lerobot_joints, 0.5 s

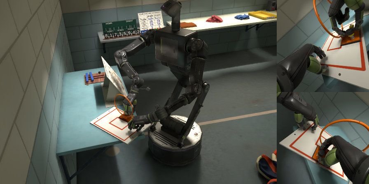R joints 73 15 -102 86 30 -62 88, 541 21 766, 8 5 -100, 99 10 8, 28, tips 14 25 124, 24 68 125, 6 68 125, -10 40 66, -21 39 60. L joints 39 21 -31 54 88 -45 -67, 631 138 739, 26 -32 -91, -57 71 -41, 29, tips 15 -25 124, 24 -69 125, 6 -70 125, -10 -40 66, -22 -39 59. Torso joints 381. Base. Camera 1428 1037 1724, -59 -62 -51, -70 71 -6
{"right_j1.pos": 72.9, "right_j2.pos": 14.6, "right_j3.pos": -102.3, "right_j4.pos": 86.2, "right_j5.pos": 30.0, "right_j6.pos": -62.1, "right_j7.pos": 88.2, "right_grip.pos": 29, "right_thumb_x.pos": 14.4, "right_thumb_y.pos": 25.2, "right_thumb_z.pos": 123.8, "right_index_x.pos": 24.2, "right_index_y.pos": 67.8, "right_index_z.pos": 125.1, "right_middle_x.pos": 6.3, "right_middle_y.pos": 68.1, "right_middle_z.pos": 124.8, "right_ring_x.pos": -9.5, "right_ring_y.pos": 39.8, "right_ring_z.pos": 65.7, "right_little_x.pos": -21.3, "right_little_y.pos": 38.7, "right_little_z.pos": 59.5, "left_j1.pos": 39.4, "left_j2.pos": 21.0, "left_j3.pos": -30.6, "left_j4.pos": 54.2, "left_j5.pos": 88.2, "left_j6.pos": -45.0, "left_j7.pos": -67.0, "left_grip.pos": 31, "left_thumb_x.pos": 15.1, "left_thumb_y.pos": -24.9, "left_thumb_z.pos": 124.4, "left_index_x.pos": 24.0, "left_index_y.pos": -69.3, "left_index_z.pos": 125.3, "left_middle_x.pos": 6.5, "left_middle_y.pos": -69.5, "left_middle_z.pos": 125.0, "left_ring_x.pos": -10.0, "left_ring_y.pos": -40.3, "left_ring_z.pos": 65.7, "left_little_x.pos": -21.6, "left_little_y.pos": -39.0, "left_little_z.pos": 59.5, "t1.pos": 380.9, "forward.pos": 0.0, "left.pos": 0.0, "turn_left.pos": 0.0}

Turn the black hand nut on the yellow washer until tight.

{"right_j1.pos": 74.2, "right_j2.pos": 17.9, "right_j3.pos": -103.6, "right_j4.pos": 86.9, "right_j5.pos": 32.3, "right_j6.pos": -50.8, "right_j7.pos": 76.0, "right_grip.pos": 18, "right_thumb_x.pos": 14.9, "right_thumb_y.pos": 30.8, "right_thumb_z.pos": 123.8, "right_index_x.pos": 23.2, "right_index_y.pos": 60.2, "right_index_z.pos": 125.2, "right_middle_x.pos": 6.3, "right_middle_y.pos": 61.4, "right_middle_z.pos": 124.8, "right_ring_x.pos": -9.5, "right_ring_y.pos": 39.8, "right_ring_z.pos": 65.8, "right_little_x.pos": -21.1, "right_little_y.pos": 38.7, "right_little_z.pos": 59.6, "left_j1.pos": 39.0, "left_j2.pos": 20.6, "left_j3.pos": -30.4, "left_j4.pos": 53.2, "left_j5.pos": 88.6, "left_j6.pos": -45.0, "left_j7.pos": -68.4, "left_grip.pos": 44, "left_thumb_x.pos": 14.8, "left_thumb_y.pos": -12.7, "left_thumb_z.pos": 125.8, "left_index_x.pos": 24.0, "left_index_y.pos": -69.5, "left_index_z.pos": 125.3, "left_middle_x.pos": 6.4, "left_middle_y.pos": -69.7, "left_middle_z.pos": 125.1, "left_ring_x.pos": -10.1, "left_ring_y.pos": -40.4, "left_ring_z.pos": 65.8, "left_little_x.pos": -21.3, "left_little_y.pos": -39.1, "left_little_z.pos": 59.5, "t1.pos": 380.3, "forward.pos": 0.0, "left.pos": 0.0, "turn_left.pos": 0.0}
